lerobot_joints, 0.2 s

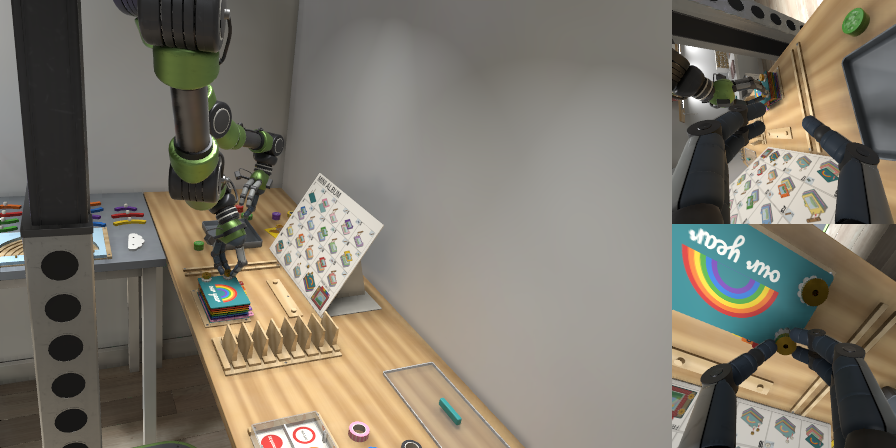R joints -70 22 51 -31 -99 -50, 287 185 872, 0 0 -100, -53 85 0, 14, tips 0 -16 144, 12 15 146, -12 15 146. L joints 39 29 45 2 -94 -163, 400 434 950, -52 -69 -50, 24 45 -86, 40, tips 0 29 146, 12 -28 147, -12 -28 147. Torso joints 822. Base. Camera -83 -1160 1629, 41 82 -39, 91 -40 12
{"right_j1.pos": -70.2, "right_j2.pos": 22.1, "right_j3.pos": 51.1, "right_j4.pos": -31.0, "right_j5.pos": -99.0, "right_j6.pos": -49.6, "right_grip.pos": 11, "right_thumb_x.pos": 0.0, "right_thumb_y.pos": -16.0, "right_thumb_z.pos": 144.4, "right_index_x.pos": 11.5, "right_index_y.pos": 14.7, "right_index_z.pos": 145.9, "right_middle_x.pos": -11.5, "right_middle_y.pos": 15.3, "right_middle_z.pos": 146.0, "left_j1.pos": 38.6, "left_j2.pos": 29.1, "left_j3.pos": 45.0, "left_j4.pos": 1.8, "left_j5.pos": -93.9, "left_j6.pos": -162.9, "left_grip.pos": 32, "left_thumb_x.pos": 0.0, "left_thumb_y.pos": 29.2, "left_thumb_z.pos": 145.8, "left_index_x.pos": 11.5, "left_index_y.pos": -28.0, "left_index_z.pos": 146.6, "left_middle_x.pos": -11.5, "left_middle_y.pos": -28.1, "left_middle_z.pos": 146.5, "t1.pos": 822.0, "forward.pos": 0.0, "left.pos": 0.0, "turn_left.pos": 0.0}

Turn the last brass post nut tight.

{"right_j1.pos": -66.4, "right_j2.pos": 28.7, "right_j3.pos": 40.5, "right_j4.pos": -14.1, "right_j5.pos": -107.0, "right_j6.pos": -20.5, "right_grip.pos": 0, "right_thumb_x.pos": 0.0, "right_thumb_y.pos": -3.4, "right_thumb_z.pos": 139.6, "right_index_x.pos": 11.5, "right_index_y.pos": 5.0, "right_index_z.pos": 142.4, "right_middle_x.pos": -11.5, "right_middle_y.pos": 5.8, "right_middle_z.pos": 142.7, "left_j1.pos": 38.6, "left_j2.pos": 29.1, "left_j3.pos": 45.0, "left_j4.pos": 1.8, "left_j5.pos": -93.9, "left_j6.pos": -162.9, "left_grip.pos": 32, "left_thumb_x.pos": 0.0, "left_thumb_y.pos": 28.7, "left_thumb_z.pos": 145.7, "left_index_x.pos": 11.5, "left_index_y.pos": -27.3, "left_index_z.pos": 146.5, "left_middle_x.pos": -11.5, "left_middle_y.pos": -27.5, "left_middle_z.pos": 146.4, "t1.pos": 822.0, "forward.pos": 0.0, "left.pos": -0.1, "turn_left.pos": 0.0}
